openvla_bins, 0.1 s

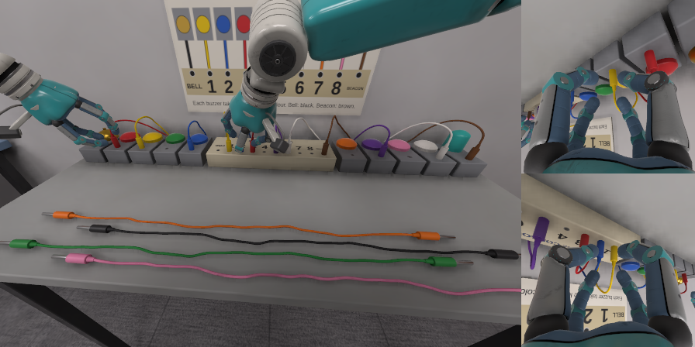R -36 -79 412, -26 37 89, -92 -37 -11, 34, tips 0 -24 124, 24 0 123, 0 24 123, -24 0 123. L -361 -94 434, 36 44 83, -93 22 29, 35, tips 0 24 123, 24 0 123, 0 -24 123, -24 0 123. Base. Head 0 35. Camera 278, 0 -82 -57

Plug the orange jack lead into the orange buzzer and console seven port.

135 130 125 121 127 115 69 128 128 128 128 128 128 128 128 128 128 128 128 128 130 125 124 127 141 69 128 128 128 128 128 128 128 128 128 128 128 128 128 128 128 128 128
